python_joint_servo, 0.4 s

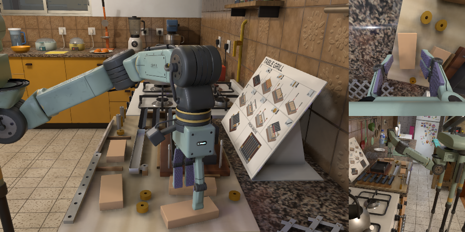R joints 4 113 87 75 -112 -98 -84, 640 -403 73, 0 0 -100, -6 100 0, 66. Torso joints 579. Base. Camera 481 -860 401, 25 91 -34, 97 -26 1
arm.servo_j([0.070, 1.978, 1.525, 1.305, -1.957, -1.717, -1.473])
arm.gripper.move(0.066)
torso.move(0.579)
base.move(0.000, 0.000, 0.000)

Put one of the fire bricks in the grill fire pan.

arm.servo_j([0.055, 1.950, 1.532, 1.343, -1.934, -1.689, -1.487])
